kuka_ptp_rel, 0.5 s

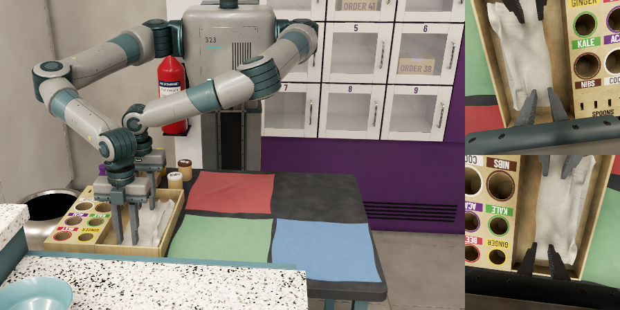R joints 84 37 -99 84 86 -77 -127, 678 -249 25, 0 0 -100, 8 100 0, 28. L joints 88 -17 -109 74 -87 72 87, 505 -235 22, 1 1 -100, -8 -100 -1, 28. Torso joints 715. Base. Camera 1724 41 731, -91 -2 -41, -2 100 -1

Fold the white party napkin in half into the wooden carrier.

R: PTP_REL {A1 -0.59, A2 -0.16, A3 -0.05, A4 -0.51, A5 -0.29, A6 0.45, A7 -0.26}
L: PTP_REL {A1 -0.17, A2 0.08, A3 -0.10, A4 -0.19, A5 -0.05, A6 -0.07, A7 -0.23}
